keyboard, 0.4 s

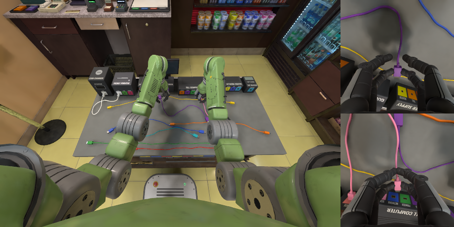R 201 619 491, -1 100 1, -96 0 -28, 0, tips 18 -7 147, 18 4 147, -18 13 146, -18 -12 146. L -61 618 497, -1 100 1, -92 -1 -39, 20, tips 18 18 147, 18 -18 147, -18 -13 145, -18 15 145. Base. Head 0 58. Camera 675, 0 85 53, 100 0 0

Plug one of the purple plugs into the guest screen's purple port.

R> d26 f9 w13 e11 L> d30 f8 w29 e16 x1
